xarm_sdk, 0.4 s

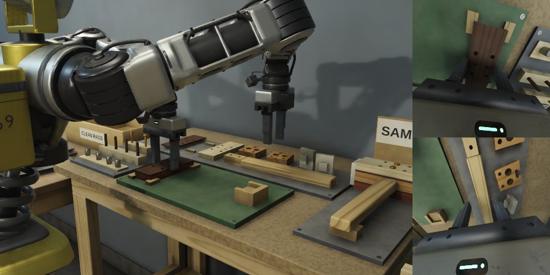R 531 -202 964, 0 0 -100, 100 3 0, 48. L 349 3 900, -1 0 -100, 1 100 0, 57. Base. Camera -303 -725 1220, 72 65 -26, 67 -75 -1
right.set_servo_cartesian([531.0, -202.3, 964.0, 179.9, -0.1, 91.7])
right.set_gripper_position(371)
left.set_servo_cartesian([348.9, 2.7, 900.4, -180.0, -0.3, 179.6])
left.set_gripper_position(442)
base.move(0.0, 0.0, 0.0)

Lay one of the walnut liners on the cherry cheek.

left.set_servo_cartesian([348.8, 2.8, 900.5, -180.0, -0.4, 179.6])
left.set_gripper_position(527)
base.move(-0.1, 0.0, 0.0)
